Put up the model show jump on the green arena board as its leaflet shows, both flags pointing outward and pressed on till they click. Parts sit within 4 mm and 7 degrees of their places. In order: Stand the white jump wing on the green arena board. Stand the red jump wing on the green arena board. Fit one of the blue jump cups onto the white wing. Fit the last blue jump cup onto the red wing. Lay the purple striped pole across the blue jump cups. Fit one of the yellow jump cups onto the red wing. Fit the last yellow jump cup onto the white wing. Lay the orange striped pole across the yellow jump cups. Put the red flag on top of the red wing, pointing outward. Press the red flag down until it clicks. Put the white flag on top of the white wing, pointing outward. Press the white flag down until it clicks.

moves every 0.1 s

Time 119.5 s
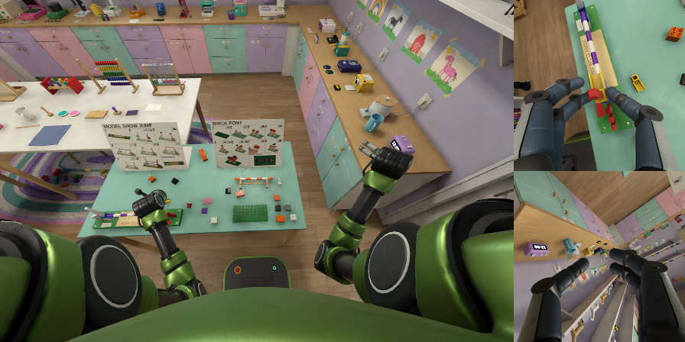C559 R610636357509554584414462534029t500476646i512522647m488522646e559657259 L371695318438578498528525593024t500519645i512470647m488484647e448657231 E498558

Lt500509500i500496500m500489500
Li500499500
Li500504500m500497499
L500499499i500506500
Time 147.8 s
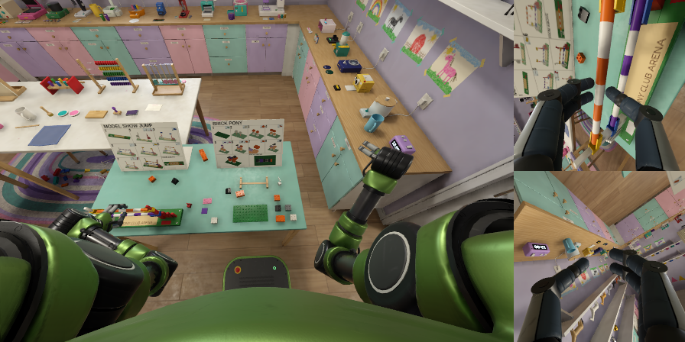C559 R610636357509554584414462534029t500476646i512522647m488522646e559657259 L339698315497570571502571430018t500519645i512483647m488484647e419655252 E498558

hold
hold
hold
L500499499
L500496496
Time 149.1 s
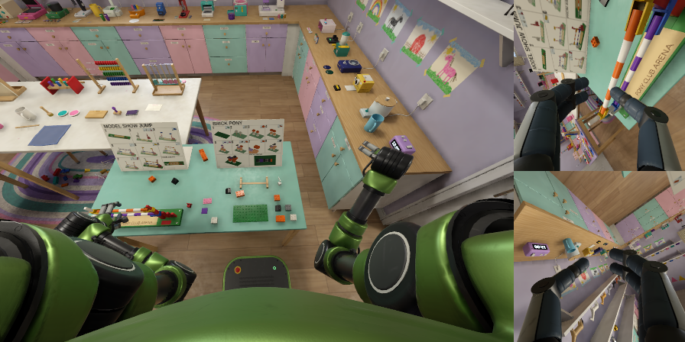C559 R610636357509554584414462534029t500476646i512522647m488522646e559657259 L346682311467561572511578438030t500524645i512477647m488477647e437658244 E498558

L539459515522465508500
L541465517526464503500
L543473518529463498500
L546483519532463492500
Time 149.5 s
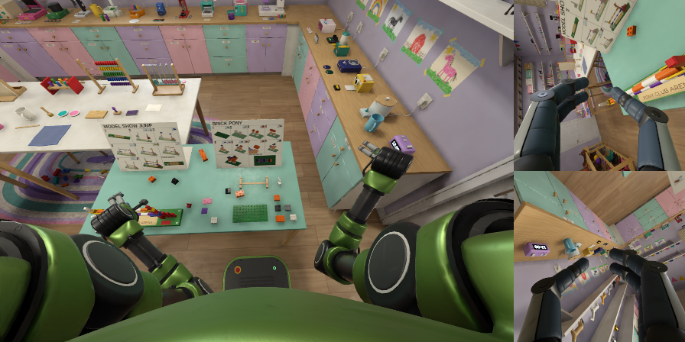C559 R610636357509554584414462534029t500476646i512522647m488522646e559657259 L359669317433539563526592471030t500524645i512477647m488477647e452657231 E498558

L548492520535464487500
L548499521537465482500
L547505520538467478500
L545515519536469474500
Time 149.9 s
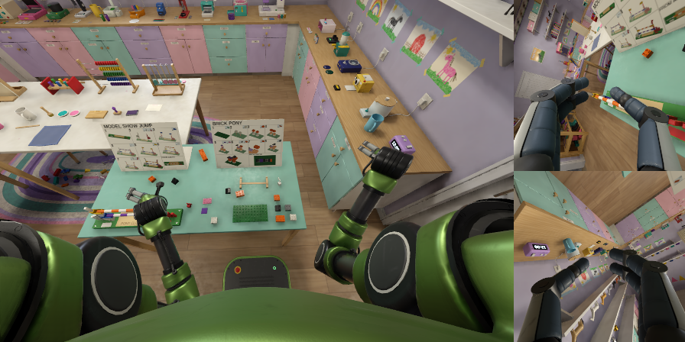C559 R610636357509554584414462534029t500476646i512522647m488522646e559657260 L376666324415530544544586526030t500524645i512477647m488477647e452655219 E498558

L542527518532471472500
L537543517526473472500
L533556515520475472500
L529565514515477473500
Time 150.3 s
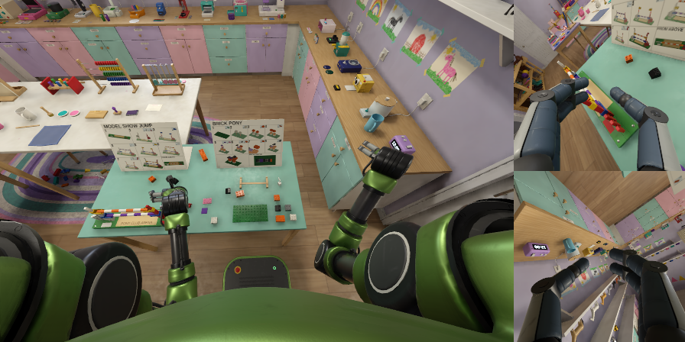C559 R610636357509554584414462534029t500476646i512522647m488522646e559657260 L390680330416546527551554567030t500524645i512477647m488477647e446655220 E498558

L527568512511479475500
L524568510508481477500
L521566508506483480500
L516558506504486484500
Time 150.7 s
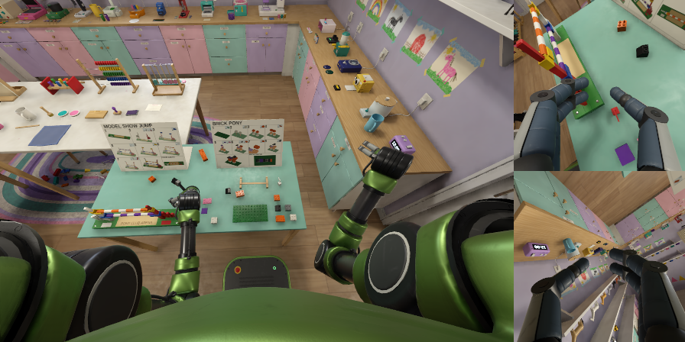C559 R610636357509554584414462534029t500476646i512522647m488522646e559657259 L399704334426566514544532584030t500524645i512477647m488477647e443657226 E498558

L511547504503490489500
L506532502
L503520501501498497500
hold
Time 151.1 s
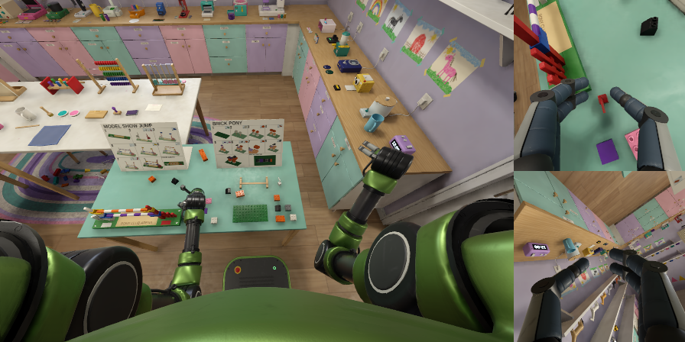C559 R610636357509554584414462534029t500476646i512522647m488522646e559657259 L402718335432573509539525589030t500524645i512477647m488477647e442657230 E498558

L500503499500500499500
hold
L499500499
hold
hold
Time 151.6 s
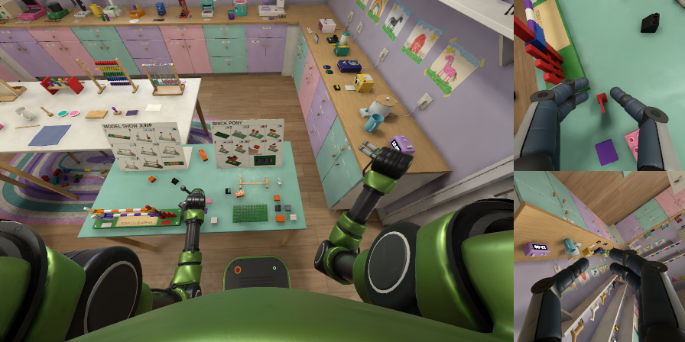C559 R610636357509554584414462534029t500476646i512522647m488522646e559657259 L402719335433573509539525589030t500524645i512477647m488477647e442657230 E498558

hold
hold
L500506499
L500514498500499500500
L500521498
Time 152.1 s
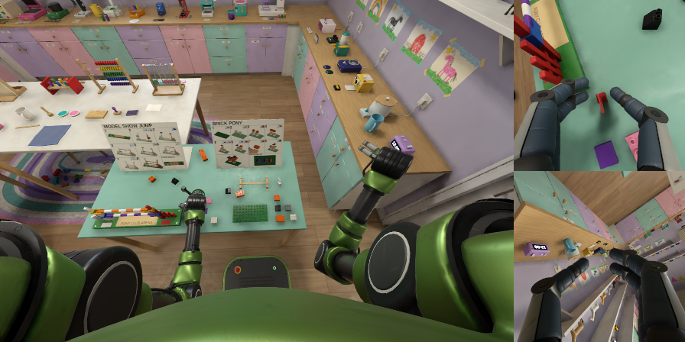C559 R610636357509554584414462534029t500476646i512522647m488522646e559657259 L402722335432573508538525589030t500524645i512477647m488477647e442657231 E498558

L499523498
L499519499
L500513499
L500507499
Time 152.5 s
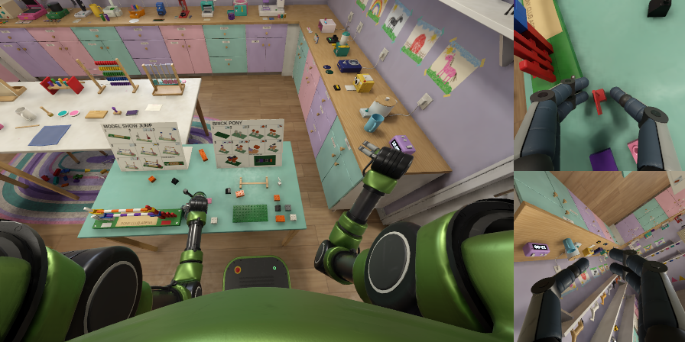C559 R610636357509554584414462534029t500476646i512522647m488522646e559657259 L402728335432573508538525589030t500524645i512477647m488477647e442658233 E498558

hold
hold
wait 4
L499500500
hold
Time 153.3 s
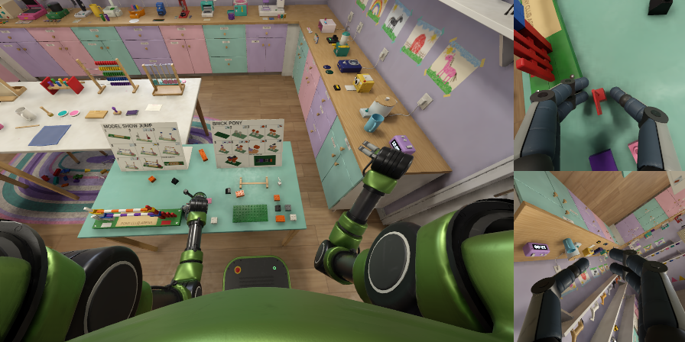C559 R610636357509554584414462534029t500476646i512522647m488522646e559657259 L402729335432573508538525589030t500524645i512477647m488477647e442658233 E498558

hold
hold
Lt500492501m500506500
Lm500505501
Lt500491500m500506501
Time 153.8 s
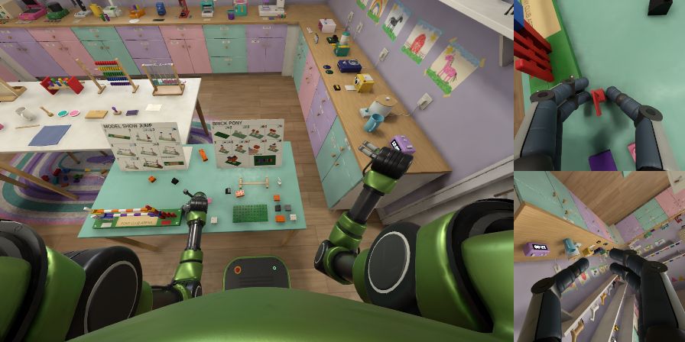C559 R610636357509554584414462534029t500476646i512522647m488522646e559657259 L401729335432573508538525589022t500518646i512477647m488481648e442658233 E498558

Lt500495499m500507500
Lm500507499
hold
Lm500508498
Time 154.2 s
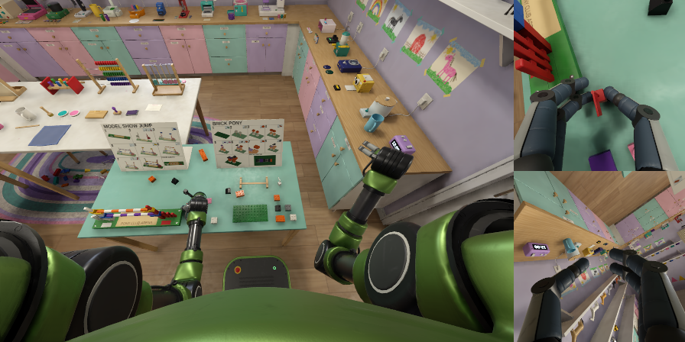C559 R610636357509554584414462534029t500476646i512522647m488522646e559657259 L401729335432573508538525589017t500515646i512477647m488486648e442658233 E498558

Lt500498500m500510497
Lt500497499m500510496
Lt500495498m500510496
Lt500493498
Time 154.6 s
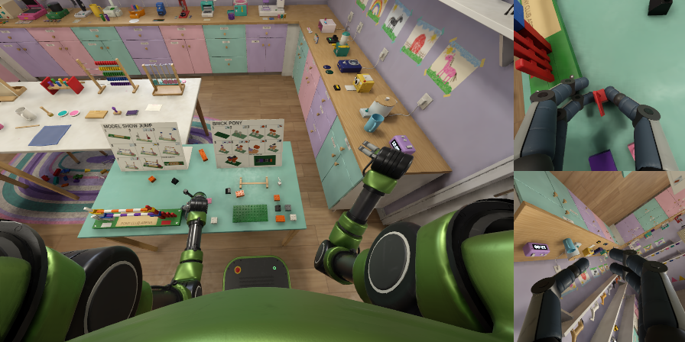C559 R610636357509554584414462534029t500476646i512522647m488522646e559657259 L401729335432573508538525589016t500516646i512477647m488488647e442658233 E498558

Lt500492497
hold
L500499499
L500495499
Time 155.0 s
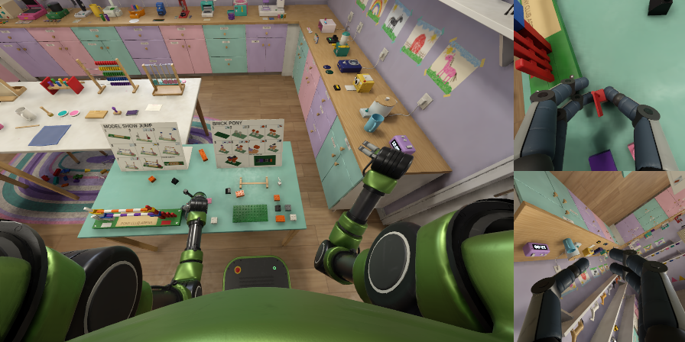C559 R610636357509554584414462534029t500476646i512522647m488522646e559657259 L402729335432573508538525589015t500515645i512477647m488488647e442658233 E498558

L500490499
L500482499
L500477499
L500478499
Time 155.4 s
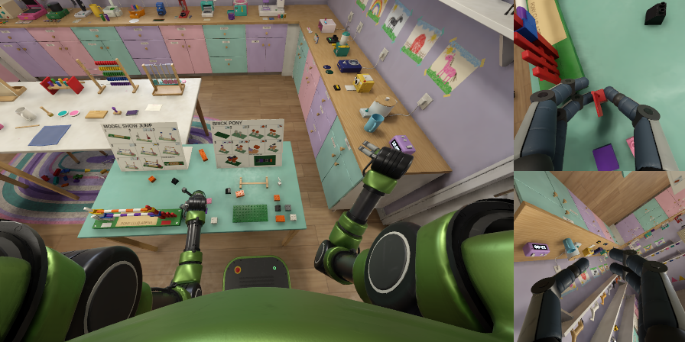C559 R610636357509554584414462534029t500476646i512522647m488522646e559657259 L402723335433573508538525589015t500515645i512477647m488488647e442657231 E498558

L499482499
hold
hold
L500499499
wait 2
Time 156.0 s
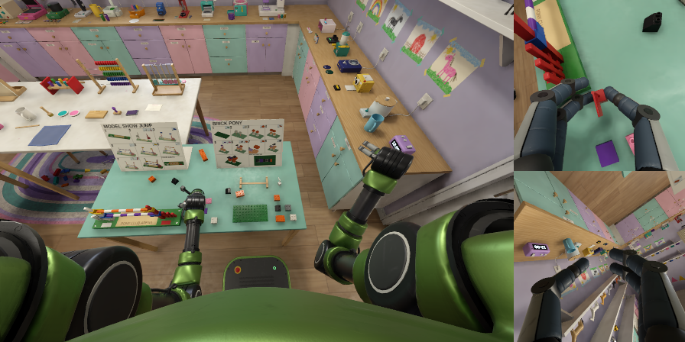C559 R610636357509554584414462534029t500476646i512522647m488522646e559657259 L402720335432573508538525589015t500515645i512477647m488488647e442657230 E498558

L497492497500499500500
L493484494
L486470489499498500500
L480459485
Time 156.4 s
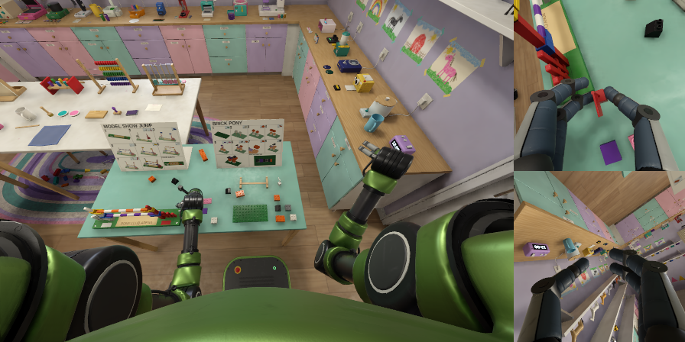C559 R610636357509554584414462534029t500476646i512522647m488522646e559657259 L399715333432573507537526589015t500515645i512477647m488488647e443657229 E498558

L474447481499497501500
L471441479499497501500
L470438477499497501500
L471438478499497500500
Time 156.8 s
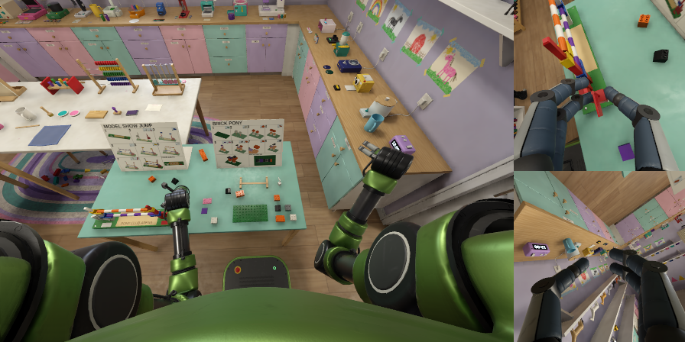C559 R610636357509554584414462533029t500476646i512522647m488522646e559657259 L390695327432573504534527590015t500515645i512477647m488488647e446657226 E498558

L472443479498497500500
L474451481498497501500
L480467485
L486482489499498501500
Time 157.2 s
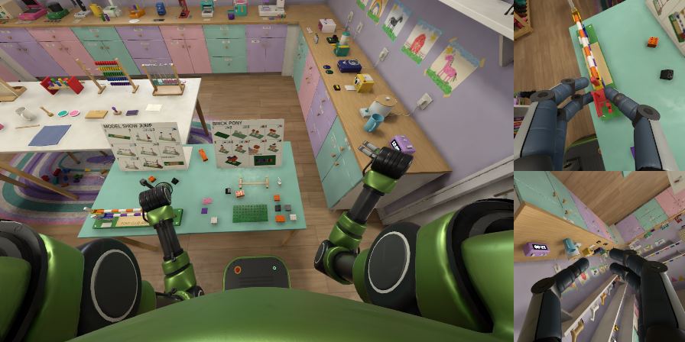C559 R610636357509554584414462533029t500476646i512522647m488522646e559657259 L381678320432573501532528591015t500515645i512477647m488488647e447657228 E498558

L492496493
L496503496
L499505498
hold
